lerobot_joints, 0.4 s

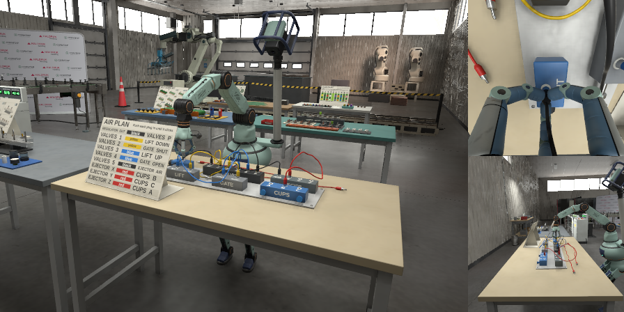R joints 6 36 71 1 63 24, 582 -62 73, 1 0 -100, 86 -51 1, 9, tips 0 -11 131, 10 5 132, -13 7 132. Torso joints 218. Base. Camera 1961 836 510, -88 -40 -25, -42 91 3
{"j1.pos": 6.0, "j2.pos": 35.7, "j3.pos": 71.2, "j4.pos": 1.3, "j5.pos": 62.7, "j6.pos": 24.4, "grip.pos": 6, "thumb_x.pos": 0.0, "thumb_y.pos": -10.8, "thumb_z.pos": 131.0, "index_x.pos": 10.3, "index_y.pos": 5.5, "index_z.pos": 131.9, "middle_x.pos": -13.1, "middle_y.pos": 7.2, "middle_z.pos": 131.7, "t1.pos": 218.4, "forward.pos": 0.0, "left.pos": 0.0, "turn_left.pos": 0.0}

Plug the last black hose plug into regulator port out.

{"j1.pos": 6.0, "j2.pos": 36.9, "j3.pos": 71.5, "j4.pos": 1.3, "j5.pos": 61.6, "j6.pos": 24.3, "grip.pos": 0, "thumb_x.pos": 0.0, "thumb_y.pos": 1.1, "thumb_z.pos": 122.7, "index_x.pos": -7.7, "index_y.pos": -4.6, "index_z.pos": 115.8, "middle_x.pos": 5.9, "middle_y.pos": -2.9, "middle_z.pos": 116.8, "t1.pos": 218.0, "forward.pos": 0.0, "left.pos": 0.0, "turn_left.pos": 0.0}
